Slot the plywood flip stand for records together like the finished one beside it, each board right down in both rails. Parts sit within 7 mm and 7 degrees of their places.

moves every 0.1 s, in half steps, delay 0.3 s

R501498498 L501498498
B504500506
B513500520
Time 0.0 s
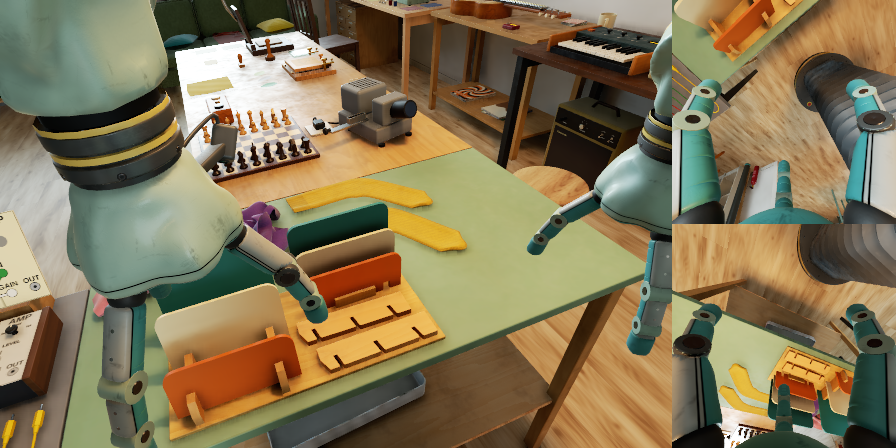C538 R565582321500600500404500474142t500418647i571541647m429541647e633541317 L468561293500600500596500527142t500582647i571459647m429459647e416520250

B525501539
B534502553
B539502559
B537502557
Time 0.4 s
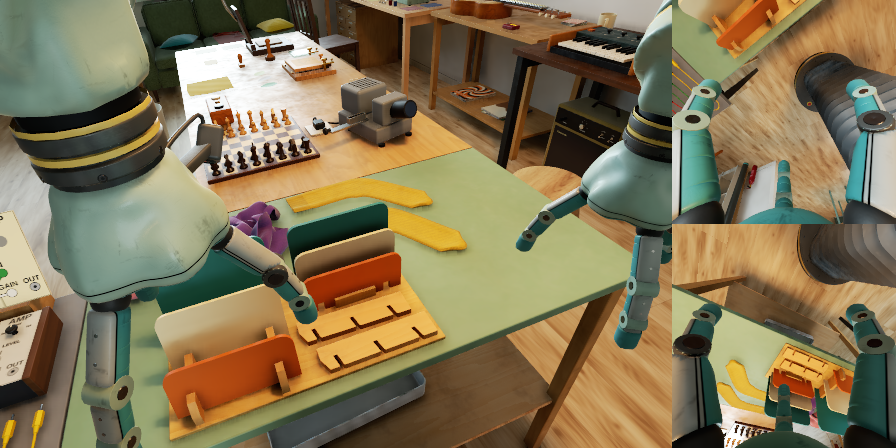C538 R555582329500600500406500466142t500418647i571541647m429541647e625541327 L461560292500600500594500534142t500582647i571459647m429459647e412520248

B531501548
B520501533
B508500514
hold
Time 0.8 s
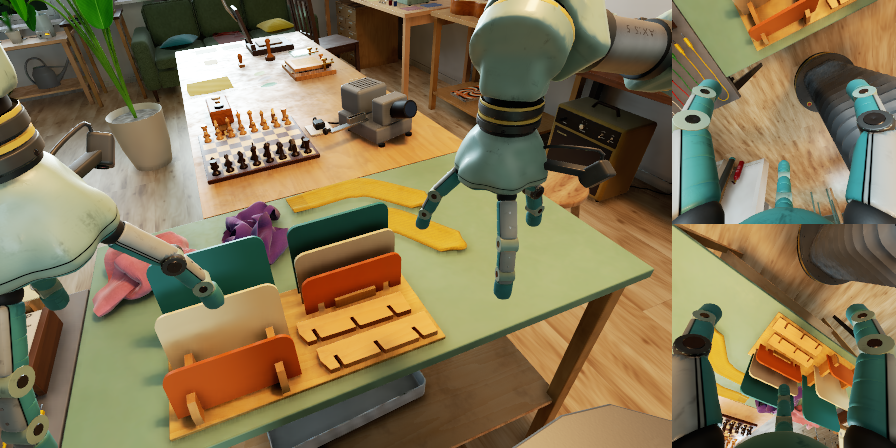C538 R532583344501600499412500453142t500418647i571541647m429541647e599541353 L443562295501600499588500547142t500582647i571459647m429459647e402520240

hold
hold
hold
hold
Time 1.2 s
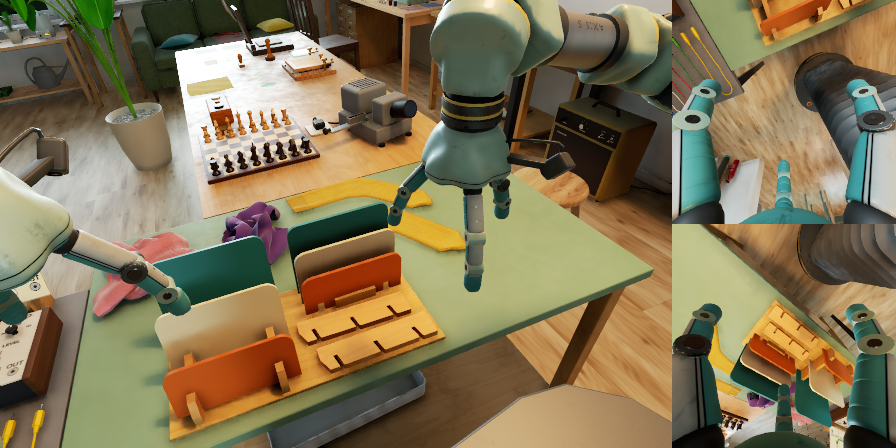C538 R530582343500600500413500451142t500418647i571541647m429541647e596541356 L443560291500600500587500549142t500582647i571459647m429459647e401520238

hold
hold
hold
hold
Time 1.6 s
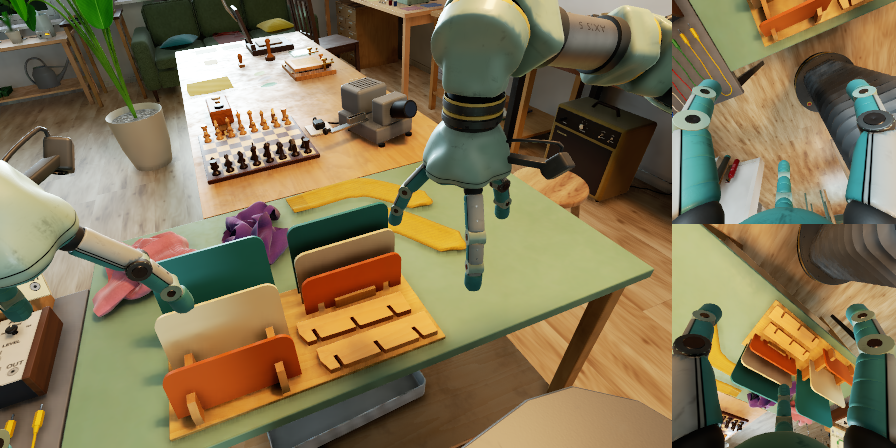C538 R529582344500600499413500451142t500418647i571541647m429541647e595541357 L442561293500600500587500549142t500582647i571459647m429459647e401520238

hold
hold
hold
Rt500501500i499500500m501500500 L503498499t500499500i499501500m501501500
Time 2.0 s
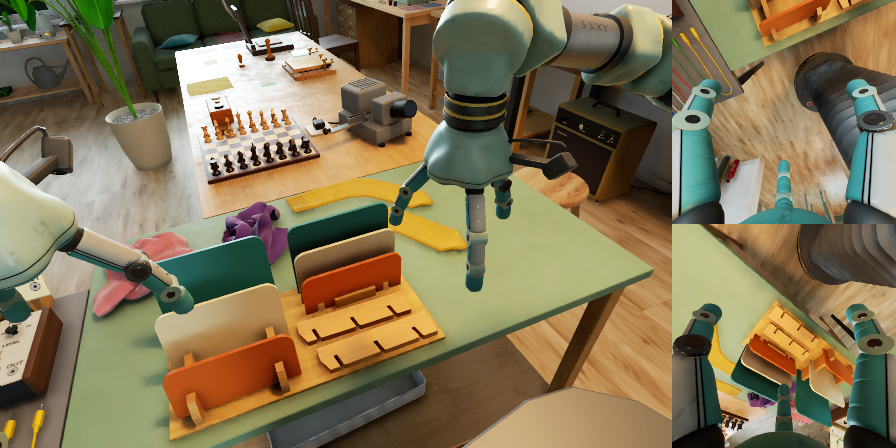C538 R529582344500600500413500451142t500418647i571541647m429541647e596541356 L442561292500600500587500549142t500582647i571459647m429459647e401520238

R503496499500504504500t500509500i492496500m508496500 L510502503500506500500t500491500i492505500m508505500
R505492503499508511500t500512500i490494500m510494500 L518510510500512500500t500488500i490506500m510506500
R510490508496514520500t500511500i491494500m509494500 L532522525500524500500t500489500i490505500m510505500
R513486514493518528500t500508499i491495499m509495499 L545534539500534500500t500492500i491505500m509505500
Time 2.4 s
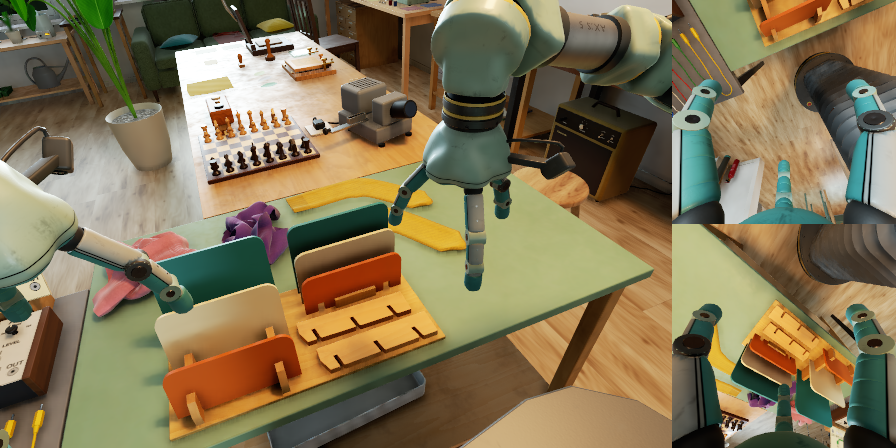C538 R529582344500600500413500451142t500421647i568540647m432540647e596541356 L442561293500600500587500549142t500579647i568461647m432461647e401520239

R515484518490524535500t500506500i491495500m509495500 L555544549500544500500t500494500i490505500m510505500
R516482520489526540500t500505500i491495500m509495500 L561548554500548500500t500495500i490506500m510506500
R517482519489528540500t500506500i490494500m510494500 L564550554500552500500t500495500i491506500m509506500
R515482518491530541500t500507500i490494500m510494500 L564550554502552501500t500493500i490506500m510506500
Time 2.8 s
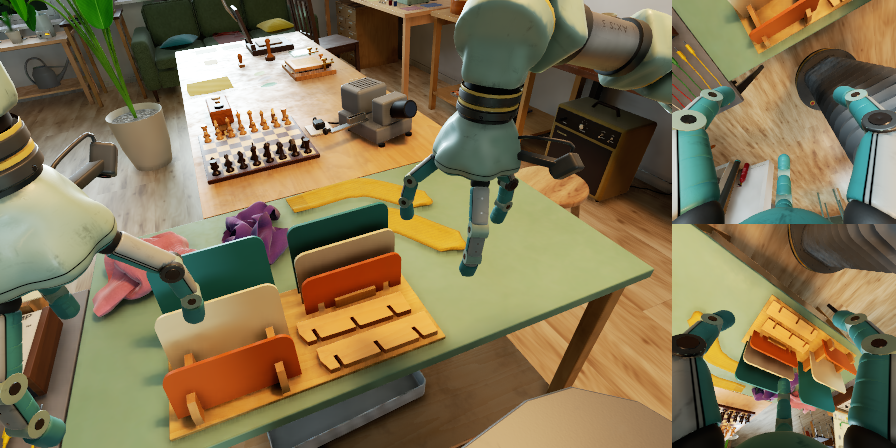C538 R530580346484599496409484461111t500435647i554531647m446531647e604546355 L449567299500600499595500531110t500565647i554469647m446469647e403521246

R515482518491530541500t500508500i490494500m510494500 L562552553503552499500t500492500i490506500m510506500
R514482517490530543500t500508500i490494500m510494500 L561552554503552499500t500492500i496502500m504502500
R515482518488528542500t500508500i496498500m504498500 L563552555501552498500t500492500i496502500m504502500
R514482517488528542500t500508500i496498500m504498500 L563550555500552500500t500492500
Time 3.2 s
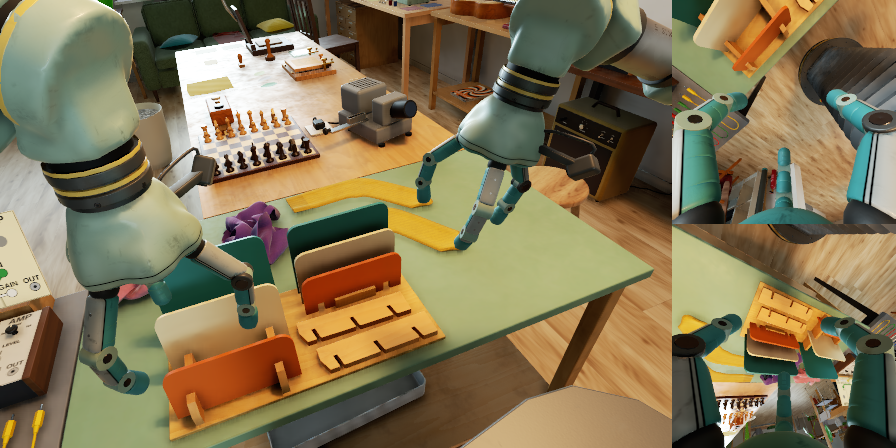C538 R532578349464593496410464475090t500442647i544525647m456525647e616553350 L458574307500600500600500506090t500558647i544475647m456475647e408524258

R514482517490526538500t500508500 L564552554500550500500t500501499i496502499m504502499
R513484514492524535500t500502500i495497499m505497499 L564554554500550500500t500490499i483510497m517510497
R509486509494518527500t500511498i484490496m516490496 L562560553501552498500t500498500i498501500m502501500
R504490505497514519500t500503499i497498499m503498499 L561564554503552499500t500487499i490506498m510506498
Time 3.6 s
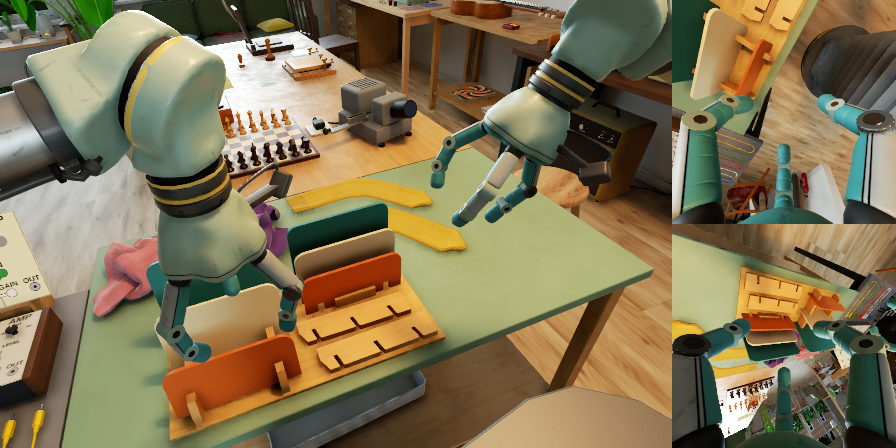C538 R534575353442581498419442493074t500453647i538522647m462522647e627560343 L469584318500600499597500475078t500551647i539477646m461477646e416528270

Rt500502500i504502501m496502501 L560568553503552499500t500501500i508495501m492495501e558544564
L561570554503552499500e558544560
R499496497499500502500 L561572554500552500500e562546557
L563572555500552500500
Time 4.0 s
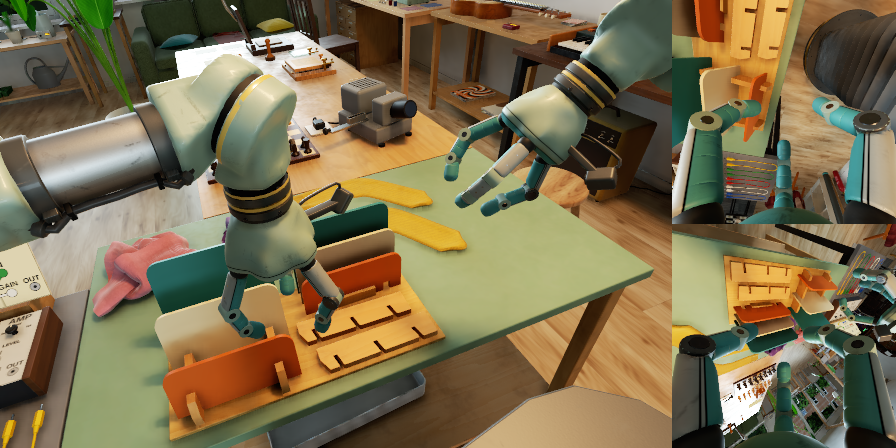C538 R534574354434575501425434501065t500457646i534519646m466519646e634562339 L479594327500600500586500448065t500543646i534480646m466480646e424533280

L564572554500550500500
L562570553503550499500
L562570553503552499500
L560570553503552499500
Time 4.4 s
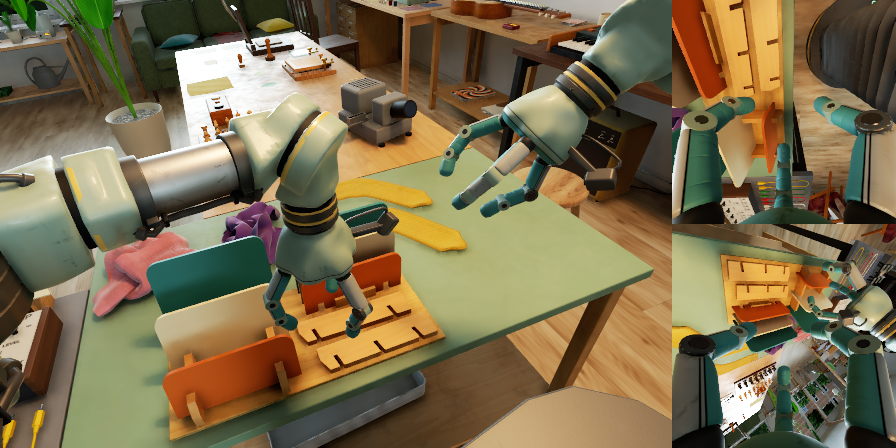C538 R534574354433574501426433501069t500457646i537521647m463521647e634562339 L490606336500600499568499426075t500546646i539477647m461477646e435540290

L557570550502548501500
R499498497 L553570545500542500500
L539566533500532500500
L527560522501522498500
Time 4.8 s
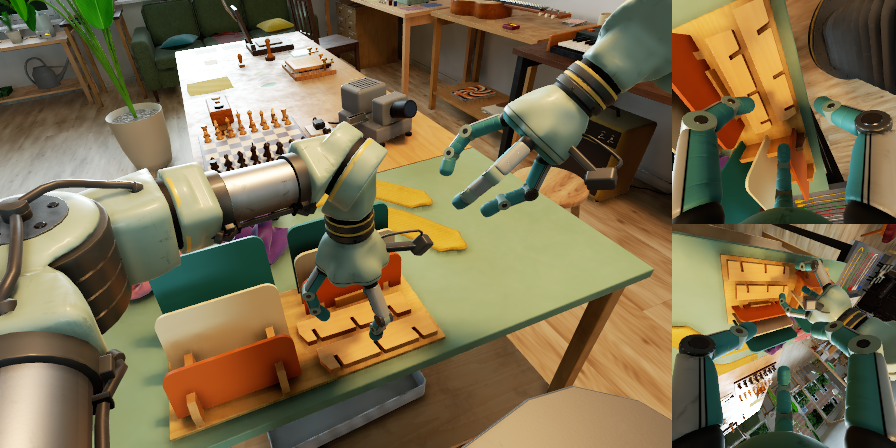C538 R534574354433574501426433501069t500457646i537521647m463521647e634562339 L499618345500600499545500411075t500546646i539477646m461477646e447546297

L513546509503512499500
L505530503
L501516498
hold
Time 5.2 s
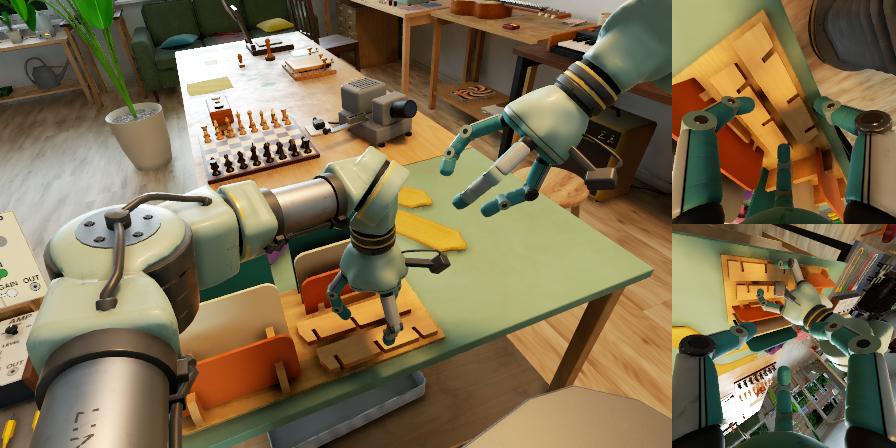C538 R534574355433574501426433501069t500457646i537521647m463521647e634562339 L504627349500600499533499406075t500546646i539477646m461477646e455552300

hold
hold
hold
hold
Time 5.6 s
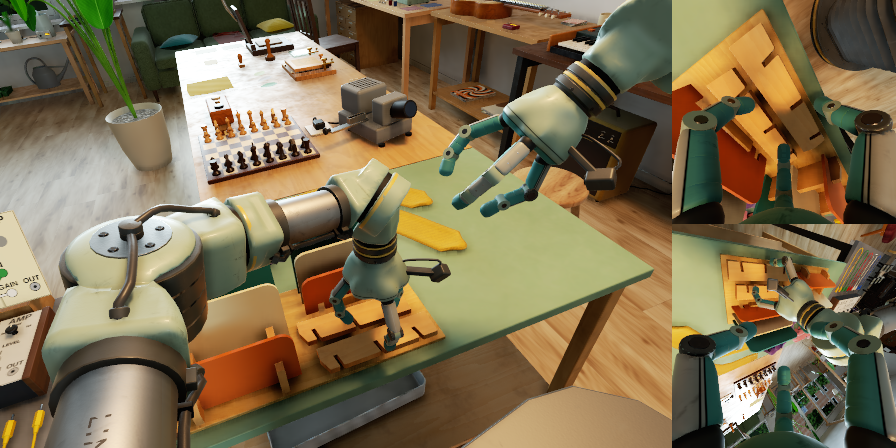C538 R534574354433574501426433501069t500457646i537521647m463521647e634562339 L504629349500600500533500406075t500546646i539477646m461477646e455554300

hold
R498496495 L498494495
R498494495
L498494495
R498496495
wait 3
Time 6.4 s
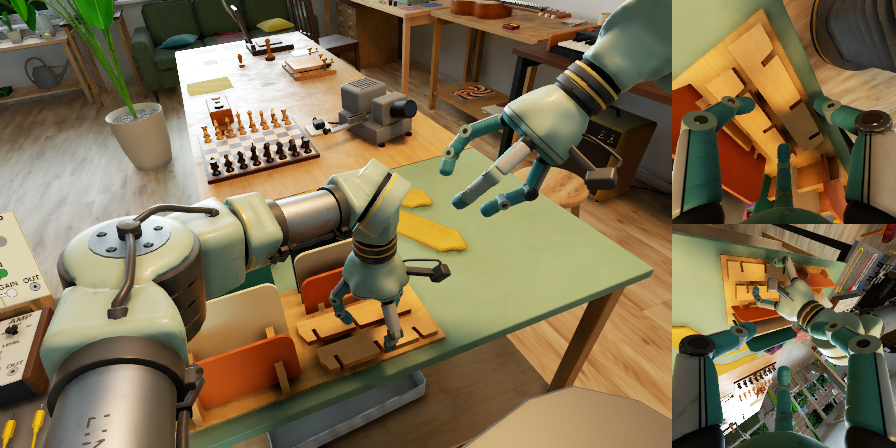C538 R534573354433574501426433501069t500457646i537521647m463521647e633562339 L503629348500600500533500406075t500546646i539477646m461477646e455554300

L499504497
L497514496
L496528498
L496538498
L498538499
L498532499
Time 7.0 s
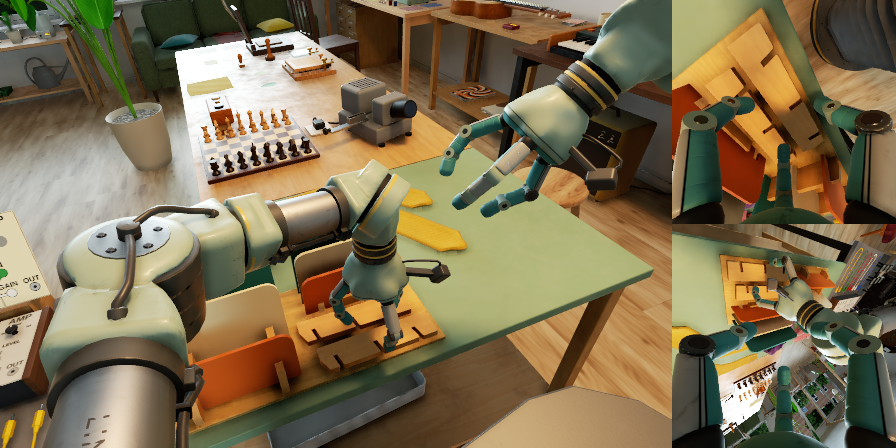C538 R534573354433574501426433501069t500457646i537521647m463521647e633562339 L503630348500600500533500406075t500546646i539477646m461477646e455555299

L499522497e509526500
L500514496
L501508494
L500504491
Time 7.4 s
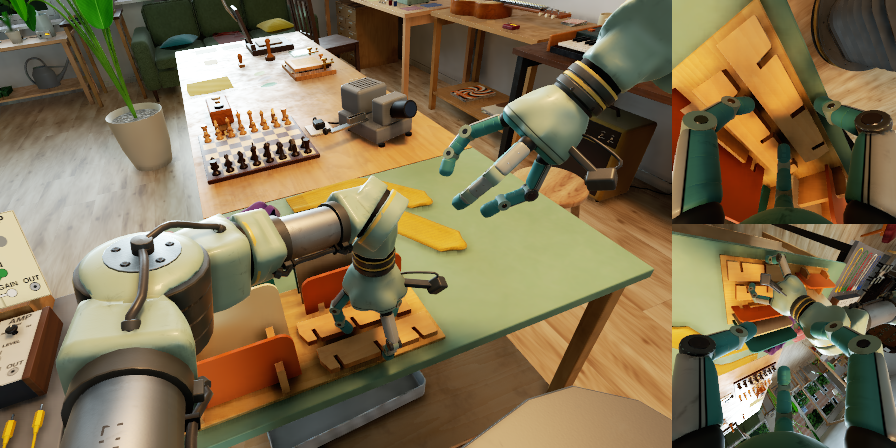C538 R534573354433574501426433501069t500457646i537521647m463521647e633562339 L503637349500600500533500406075t500546646i539477646m461477646e456559299

L501504489
L501504489
L500506491
L501504494
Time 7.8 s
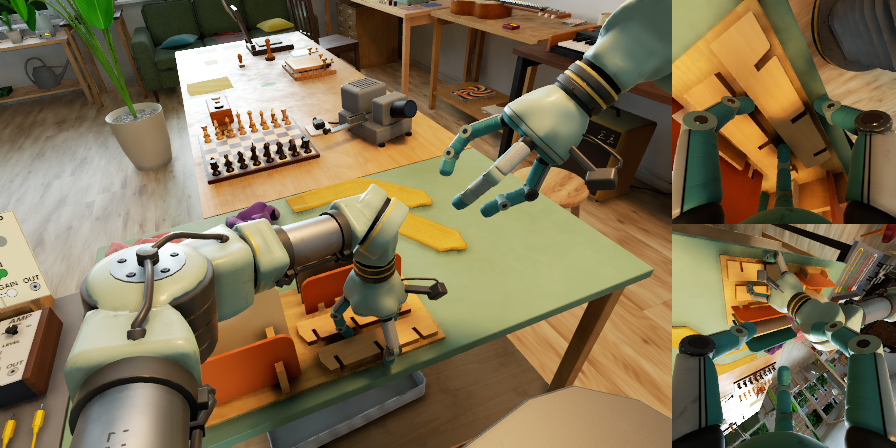C538 R534573354433574501426433501069t500457646i537521647m463521647e634562339 L503638348500600500533500406076t500546646i539477646m461477646e455561299

L500502496
hold
Li501500500m499500500
hold
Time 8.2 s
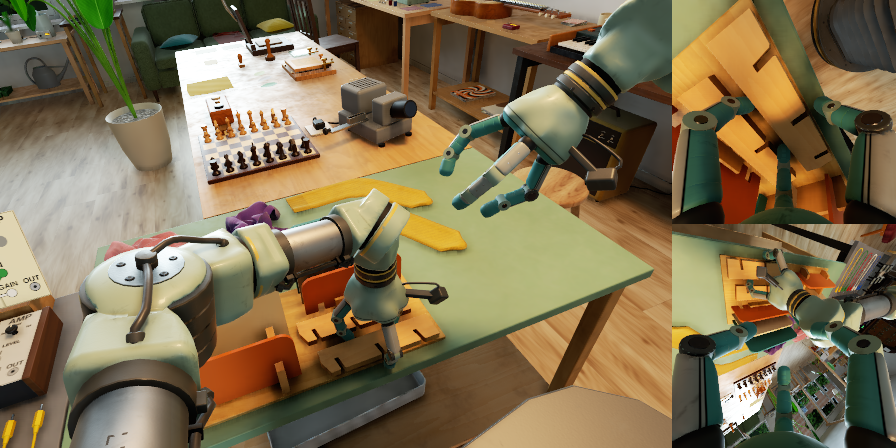C538 R534573354433574501426433501069t500457646i537521647m463521647e634562339 L503639347500600500533500406076t500546646i539477646m461477646e455561299

hold
Lt500492500i493505500m507505500
R497498496 Lt500488500i490506500m510506500
R495500497 Lt500488500i490506500m510506500
R493502496 Lt500488500i490506500m510506500
R492504498 Lt500499500i499501500m501501500
R492506498 L499500497t500496498i496504498m504504498
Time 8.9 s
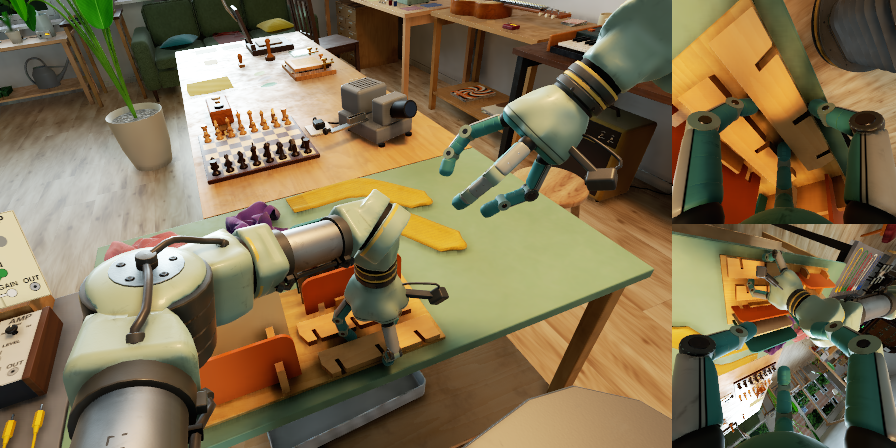C538 R534574354433574501426433501069t500457646i537521647m463521647e633562339 L504639347500600500533500406059t500537647i532481647m467481647e455561299

R492506498 L499500497t500492497i492507497m508507497
R493506496 Lt500490497i491507497
R493504496 Li493507498
R491504495 L500496496i496507499m504506499
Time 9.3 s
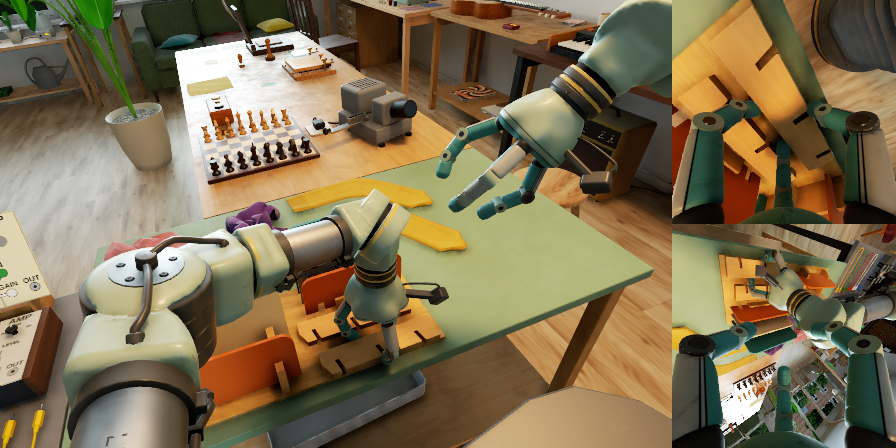C538 R533575354433574501426433501069t500457646i537521647m463521647e633563339 L504639347500600500533500406055t500537647i530481646m470481646e455561299

R491504495 L500492496t500491498i498507499
R492506498 L500484496
R492506498 L501468494i498507499m502507499
R492506498 L500452491
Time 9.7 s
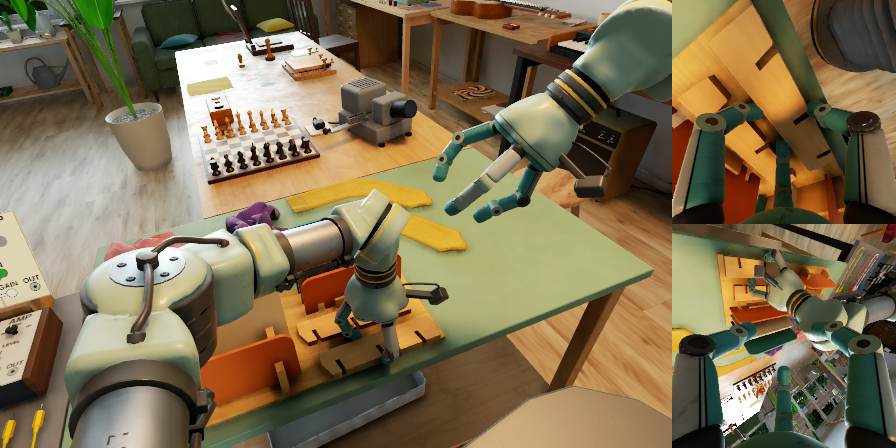C538 R532576354433574501426433501069t500457646i537521647m463521647e632564340 L504639347500600500533500406052t500537647i527482646m472482646e455561299

R493504496 L503440490497496496500
R493504496 L505434491495490493500i499508498m501507498
R493504496 L505438496491480488500
R493506496 L507446499486472483500
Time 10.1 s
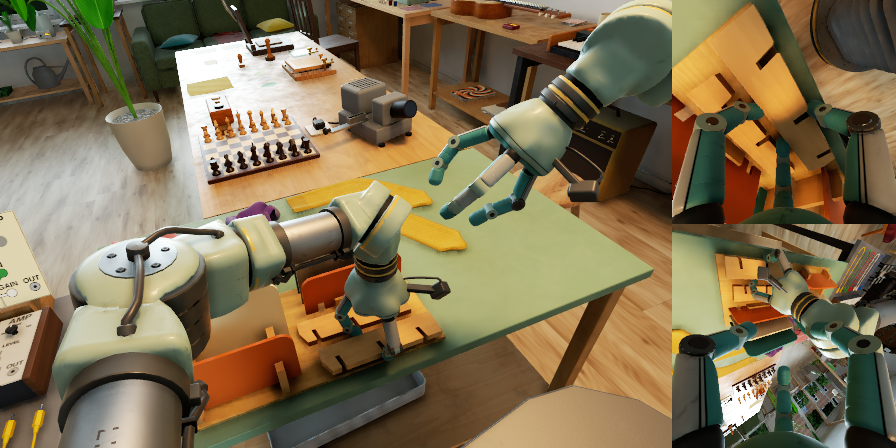C538 R531577354433574501426433501069t500457646i537521647m463521647e631565340 L504633346500600500533500406052t500537647i527482646m472482646e454557299

R490506497 L506452506485466478500
R490506497 L507456508483462477500t500490497i500507499m500507499
R490504497 L506458510482460474500
R493504496 L507458508482460474500
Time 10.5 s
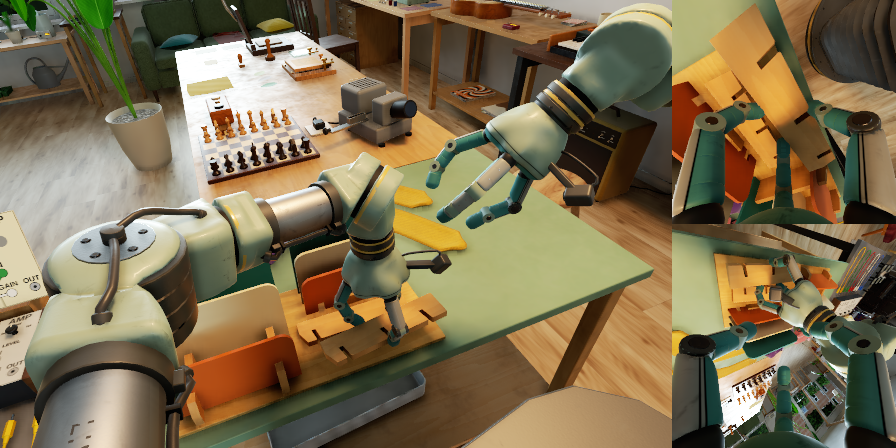C538 R530579354433574501426433501069t500457646i537521647m463521647e630566340 L505624346509599494545491411052t500537647i528483645m472483645e452554299

R493504496 L507458508482460474500
R493504496 L507458508482460474500
R493506496 L507458508482460474500
R492506498 L507458508482458474500
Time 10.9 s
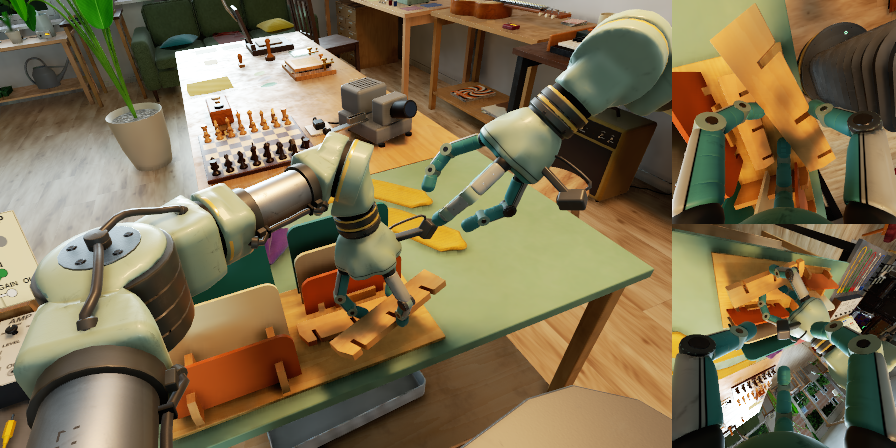C538 R528580354433574501426433501069t500457646i537521647m463521647e629566341 L507618348524596488561475425052t500538647i528484645m472484645e451555298

R492506498 L507460508482458474500e490524492
R492504498 L507460508482458474500
R493504496 L508460507482460474500
R493504496 L506460506482460474500
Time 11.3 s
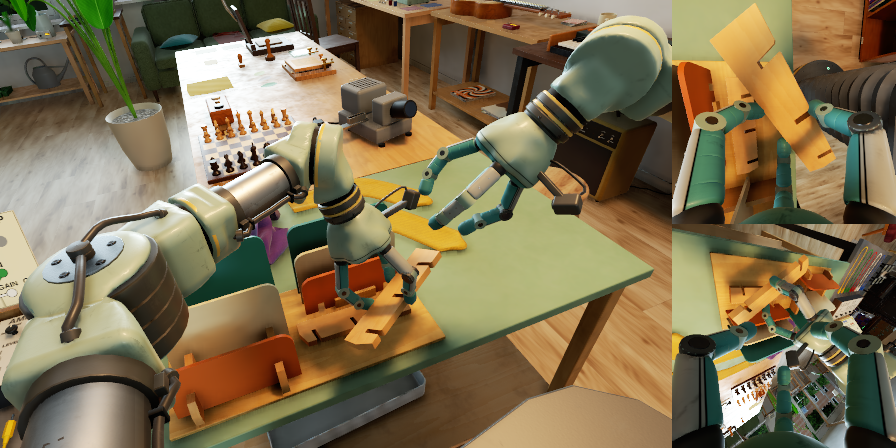C538 R527581354433574501426433501069t500457646i537521647m463521647e628567341 L509612350541590486572459443052t500538647i528484645m472484645e449557297

R493504496 L508458507482460474500
L508458507482460474500
L508458507480460473500
R497500496 L506460506482460474500
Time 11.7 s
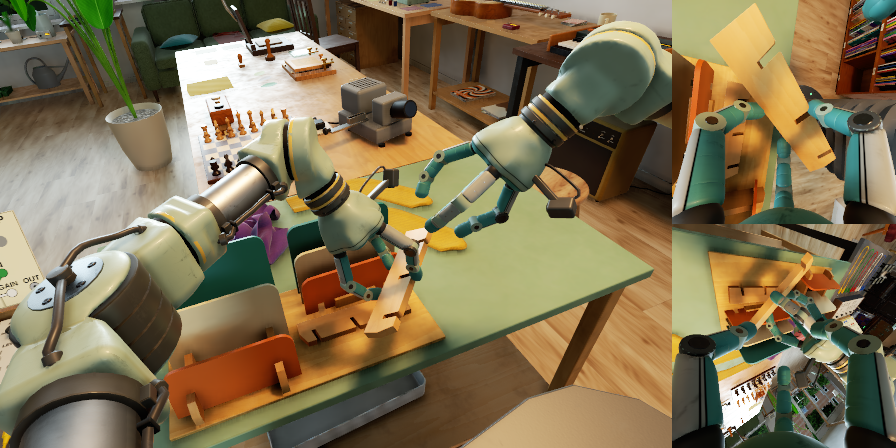C538 R526582354433574501426433501069t500457646i537521647m463521647e628568341 L510606352556582488575444465052t500538647i528484645m472484645e446560295

L507464504484462475500
L507466504487466479500t500489497m499506500
L504474502489476483500
R499496497 L504482500492484489500
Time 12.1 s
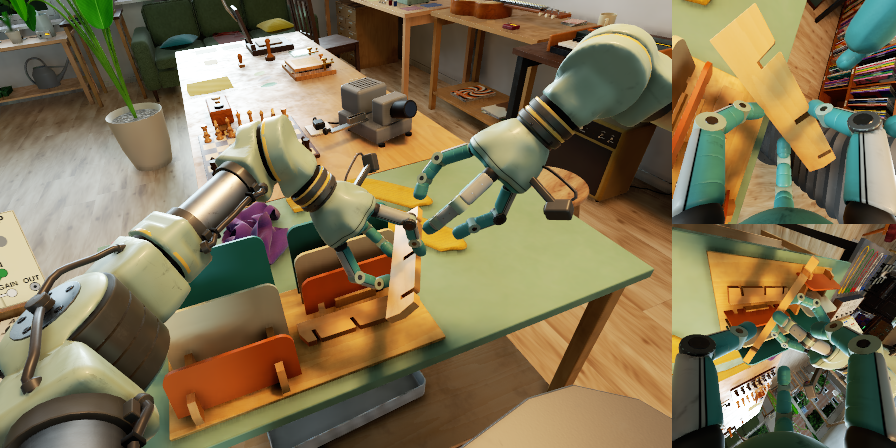C538 R526583354433574501426433501069t500457646i537521647m463521647e627568342 L512599354568573494572431487052t500538647i528484645m472484645e443564293

L501490498497492494500
hold
hold
hold
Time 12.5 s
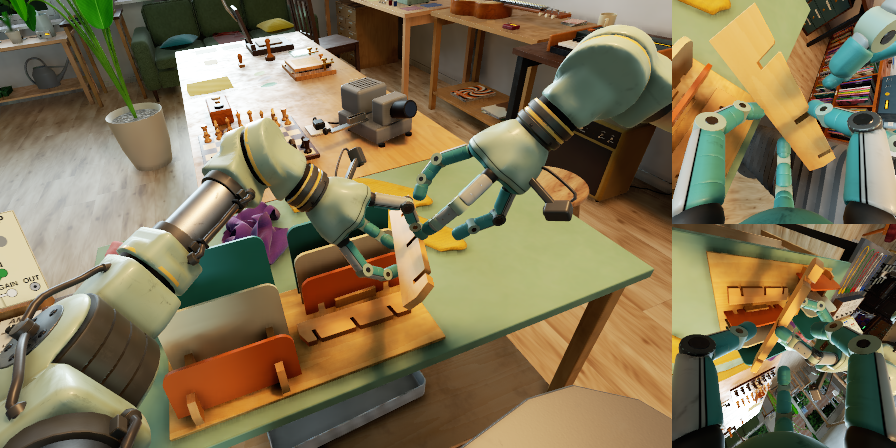C538 R526583354433574501426433501069t500457646i537521647m463521647e627568342 L513596355574567499567426499053t500538646i528484645m472483646e441567291

R493504496t500504500i496498500m504498500
R486514497t500512500i489494500m511494500
R473530499501500503500t500512500
R462542499t500512500i489494500m511494500
R454548497t500512500i489494500m511494500
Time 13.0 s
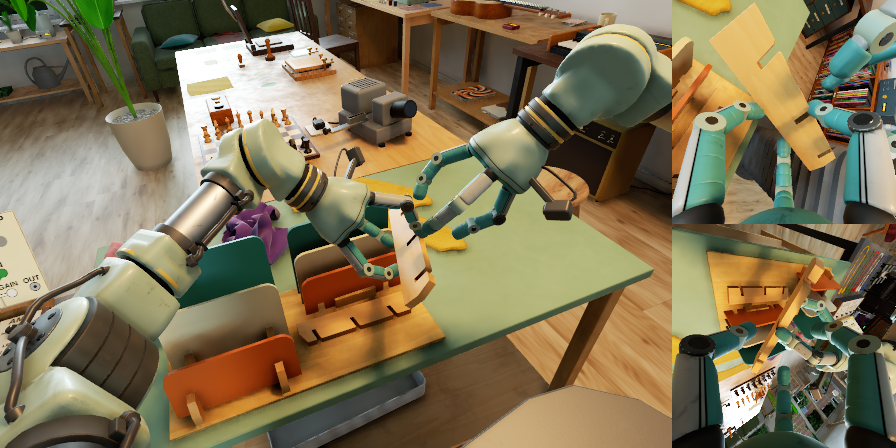C538 R525583354433574501426433501066t500459646i535520647m465520647e627569342 L513596354574567499567426499053t500538646i528484645m472483646e441567291

R454548497t500512500i489494500m511494500
R463536498t500512500i489493500m511493500
R474524497t500507500i494497499m506497499
R486512497t500504498i494496497m506496497
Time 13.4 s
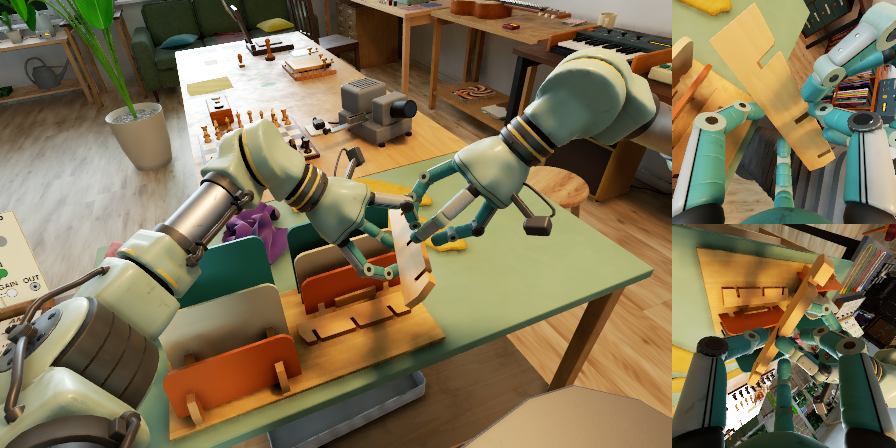C538 R520590355432574501426432501034t500475647i522513647m478513647e622574343 L513596355574567499567426499053t500538646i528484645m472483646e441567291

Rt500506497i491495495m509495495
Rt500510495i488493493m512493493
Ri491494495m509494495
Rt500511495i495493497m505493497
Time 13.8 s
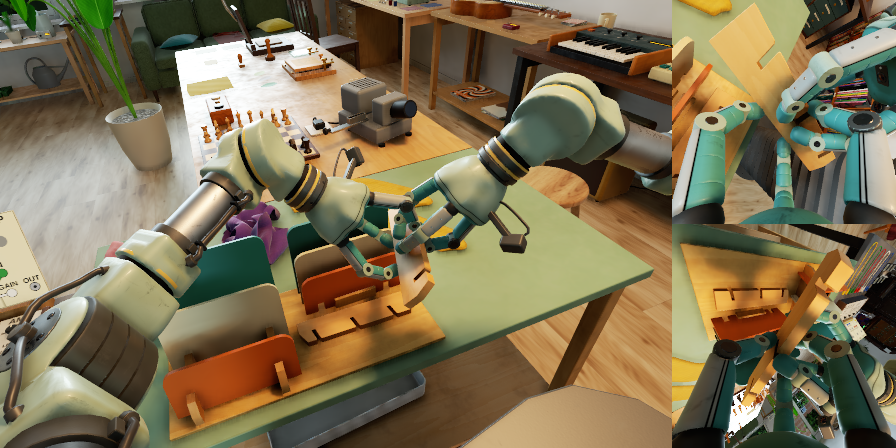C538 R516594355432574501426432501016t500483646i513508646m487508646e620577343 L513596355574567499567426499053t500538646i528483645m472483646e441567291

Ri497493498m503493498
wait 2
Ri498492497m502492497 Lt500492498i500504500m501504499
L499494497t500497500i500502500m500502500
L497492496t500501500i501500500m499500500
L492490498t500502500i502499500m498499500
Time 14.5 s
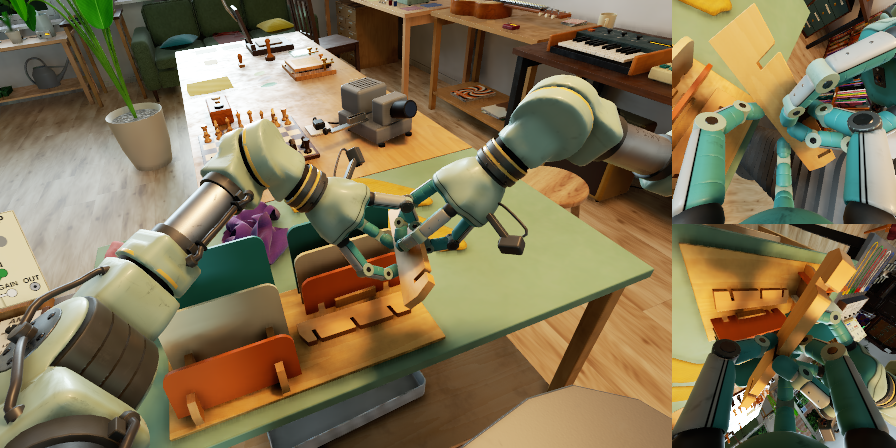C538 R515594355432574501426432501008t500483646i507506644m493506644e619577343 L513596354574567499567426499053t500538646i528483645m472483646e441567291

L481480497t500503500i504499500m496499500
Ri499492498m501492498 L470472497t500504500i504499500m495499500
L461466497503504504500t500512500i514494501m486494501
R499498497 L456468496504510505500t500519500i519490501m481490501
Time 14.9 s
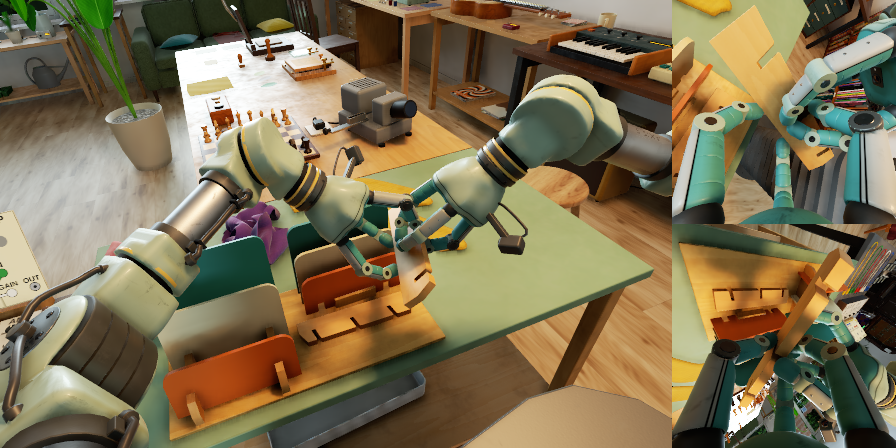C538 R515594355432574501426432501008t500483646i507506644m493506644e619577343 L511595355574567499567426499059t500540647i530481646m469481646e440566291

R506502501501498494500i500492498m500492498 L463480496508518511500t500524500i524487501m477487501
R512510507502496488500 L472498496512526516500t500524500i524486500m476486500
R523524520504492477500 L484512496515534522500t500522500i521488500m479488500
R534538530506488469500 L489520496519538524500i515491499m485491499
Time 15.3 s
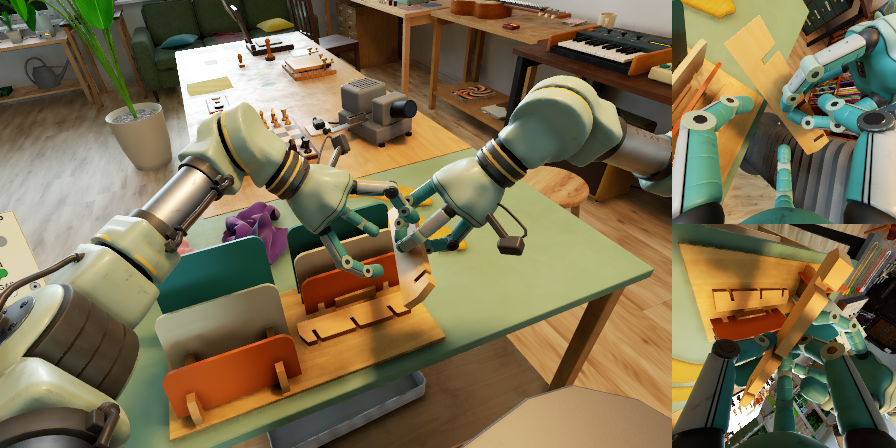C538 R516595355433575501425433500008t500483646i507505644m492505644e619577343 L505591355572569496569428493106t500563647i552470647m448470648e438561291

R541548537508484461500t500513494i501492498m499492498 L491524495518540526500
R547554539508482456500 L491526495518540526500t500503499
R545558539507482454500 L492528493518542526500
R543562538508480452500 L491526495519542524500t500501500
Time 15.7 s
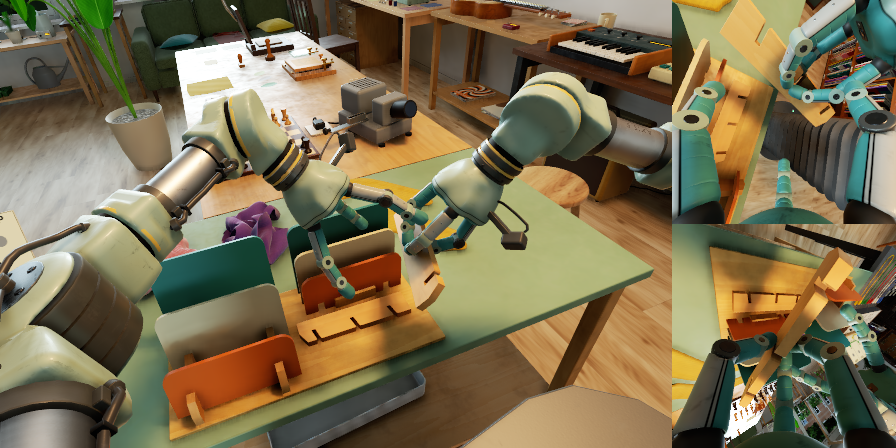C538 R520601359444583499417444495008t500482646i508505644m492505644e618573345 L503594354563577491574437475142t500581647i570459647m430459647e442555294

R541568534508480452500 L492528493520542525500
R537572532508480452500 L491526495520540525500
R535574531508482452500 L492528493518540526500
R534574530508482452500 L494528494518542526500
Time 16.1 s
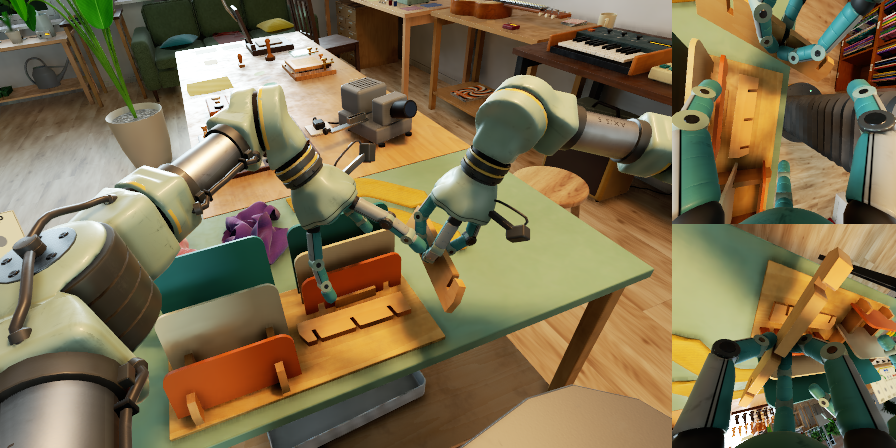C538 R528611365467594498407467483008t500482646i508505644m492505644e614569348 L501599354549586486573451452142t500583647i571459646m429459647e446551296

R533572527509484455500 L492528493518542526500
R529568523508484461500 L494528494518542526500
R521560516507488472500 L492528493520540527500
R513552509503492481500 L493528492520540527500
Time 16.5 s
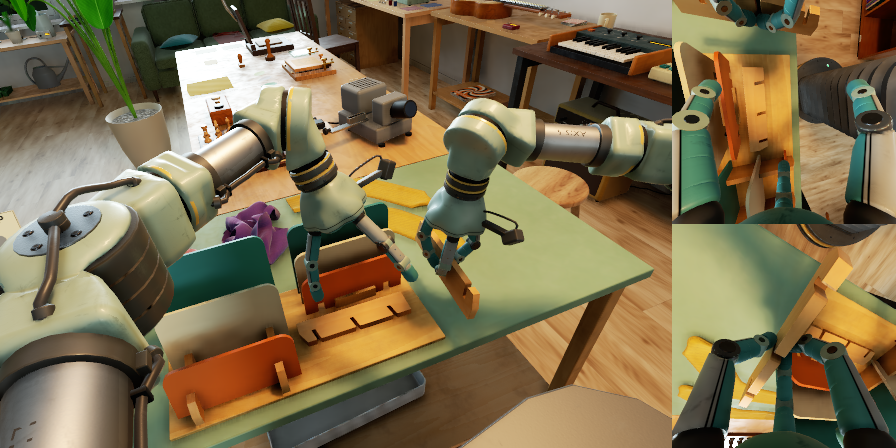C538 R535624371493600500404493473008t500482646i508505644m492505644e607567352 L500604354533593486565467432142t500582647i571459646m429459647e450548298

R505542503 L493528492520540525500
R503532499 L493528492519542524500
R501520498 L494528494517540523500
L494532494515536522500e509510505
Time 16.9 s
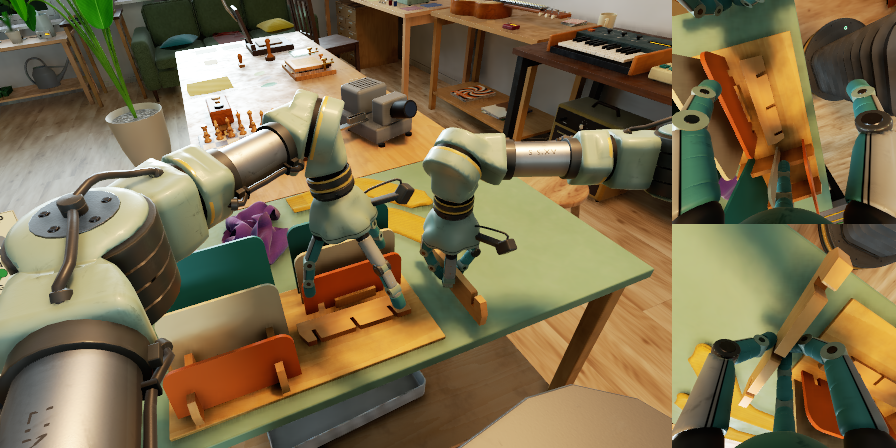C538 R538634373506600502406506467008t500482646i508505644m492505644e602569353 L498610353514599492550486414142t500582647i571459646m429459647e451546298

L494538499513528518500
L493546501509520512500
R497498496 L493550505
L494554506
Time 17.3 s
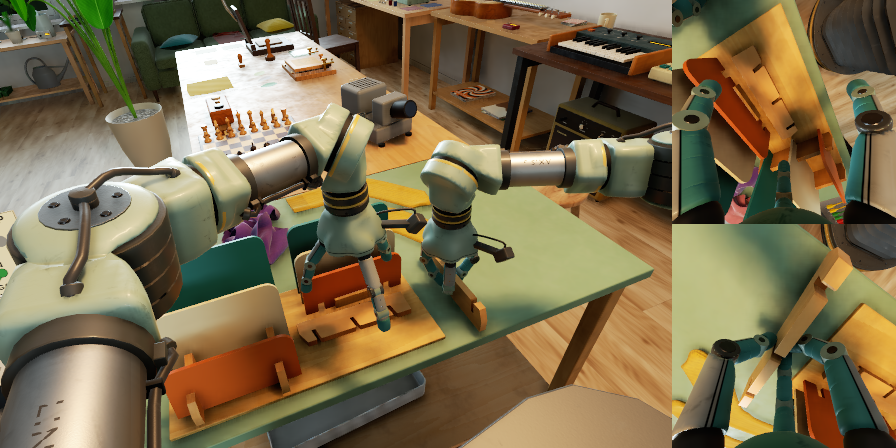C538 R538636373506600502406506467008t500482646i508505644m492505644e602570352 L497615353503600498535497406142t500582647i571459646m429459647e452546299

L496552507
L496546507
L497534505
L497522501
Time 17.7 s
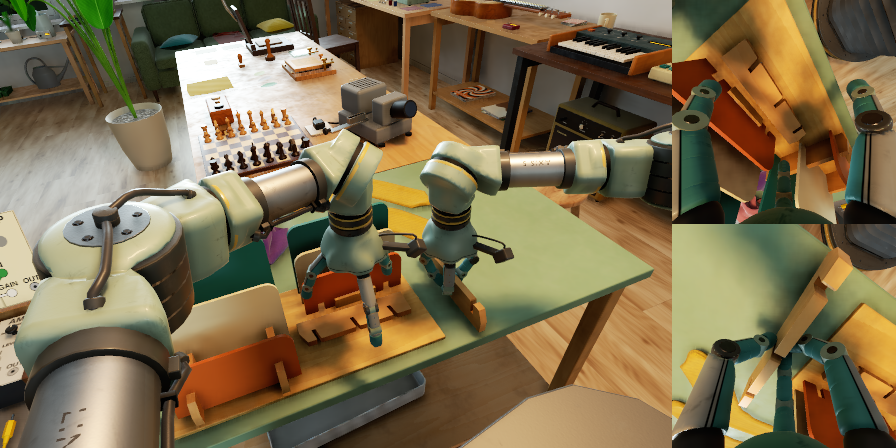C538 R538637373506600502406506467008t500482646i508505644m492505644e602570352 L496625355500600500530500405142t500582647i571459646m429459647e454551299

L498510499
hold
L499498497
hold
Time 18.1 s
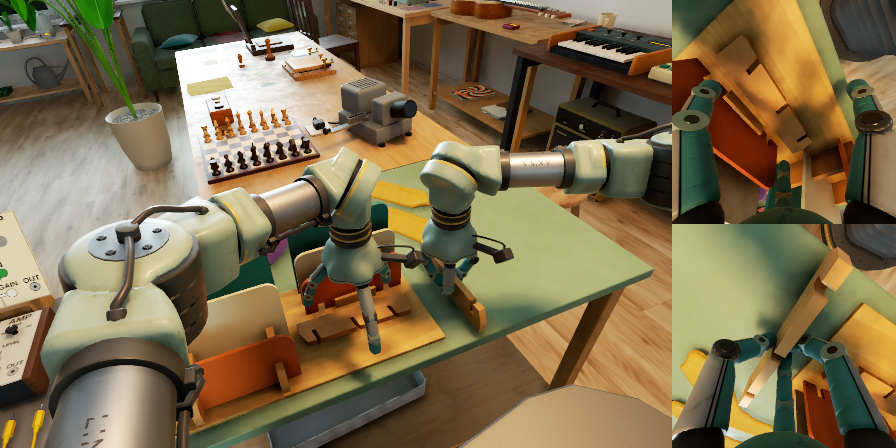C538 R538637373506600502406506467008t500482646i508505644m492505644e602570352 L496628356500600500530500405142t500582647i571459646m429459647e455555299

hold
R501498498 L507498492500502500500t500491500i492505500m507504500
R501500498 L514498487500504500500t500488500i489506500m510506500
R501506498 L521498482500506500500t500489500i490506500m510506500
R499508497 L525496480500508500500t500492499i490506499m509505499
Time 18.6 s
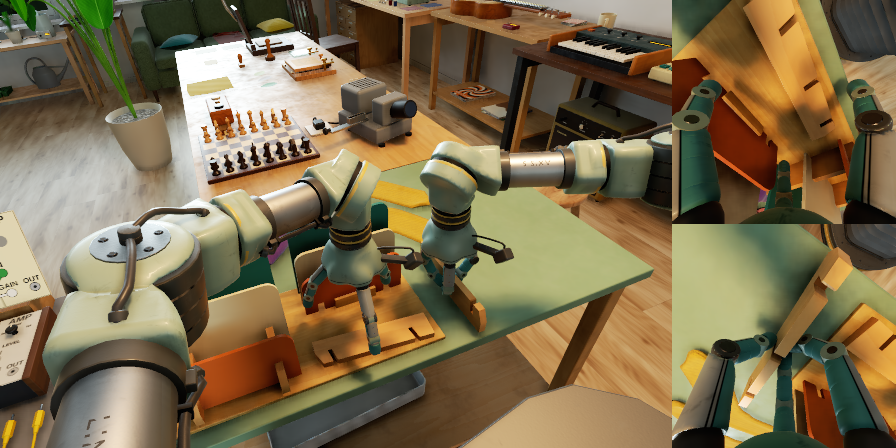C538 R538637373506600502406506467008t500482646i508505644m492505644e602570352 L496629356500600500530500405142t500582647i571459646m429459647e455555300

R499508497 L519496483t500494500i490506500m510505500
R499506497 Lt500495500i490506500m510506500
Lt500494500i489506500m510506500
Lt500493500i489506500m510506500
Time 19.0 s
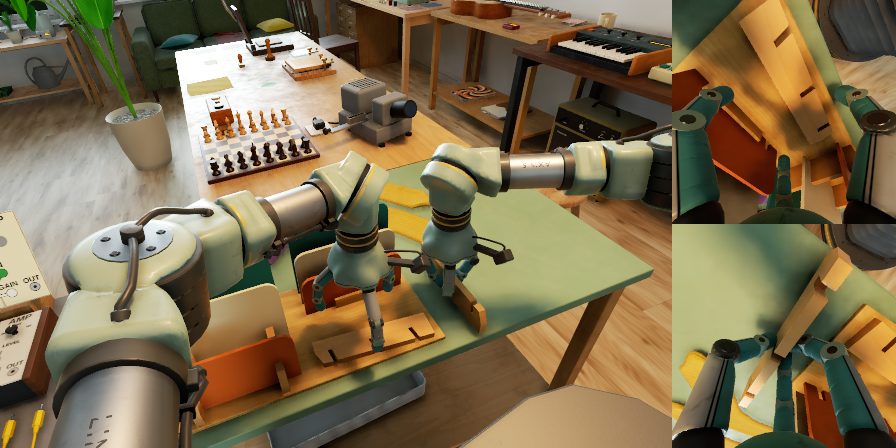C538 R538638373506600502406506467008t500482646i508505644m492505644e601571352 L499629353500600500526500404114t500567647i555468646m444468647e455555300

R499498497 Lt500492500i491505500m510506500
Lt500492500i496503500m504502500
Lt500491500i497502500m504502500
Lt500491500
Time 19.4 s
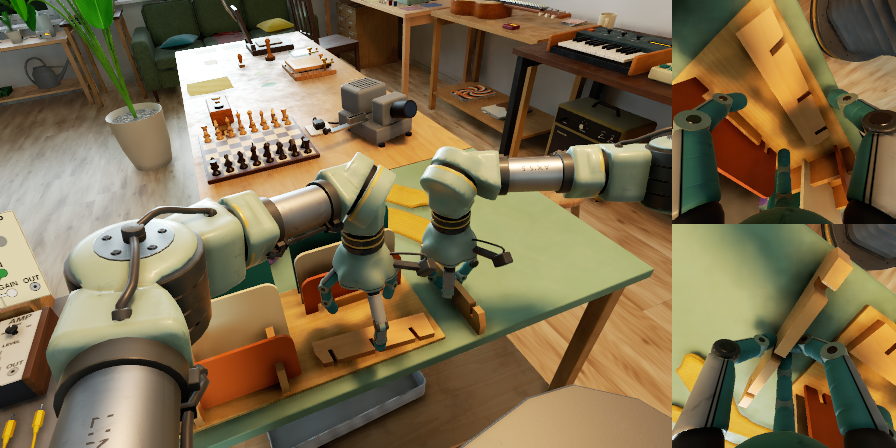C538 R538639373506600502406506467008t500482646i508505644m492505644e601572352 L500629353500600500526500403092t500560647i544475646m455474647e455555300

Lt500502500i497501500m503502500
Lt500498499i493504499m508505499
Rt500510495i500496499m500496499 Lt500499500i499500500m501501500
Rt500504499i500498500m500498500 Lt500494499i497502499m503502499
